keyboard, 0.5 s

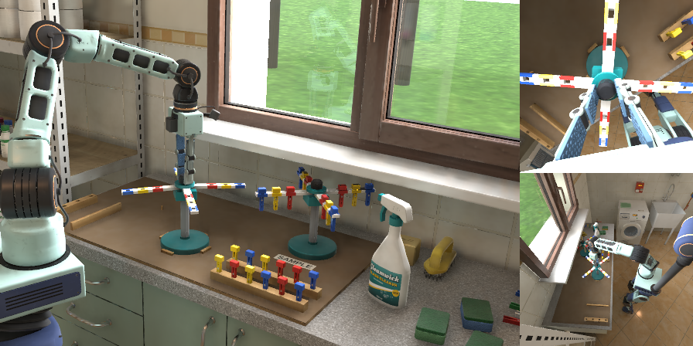R -186 571 1602, -1 100 1, 55 1 -84, 32. Base. Camera 1695, 1 33 94, 100 -4 0

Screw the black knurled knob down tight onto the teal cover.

> e1 z14
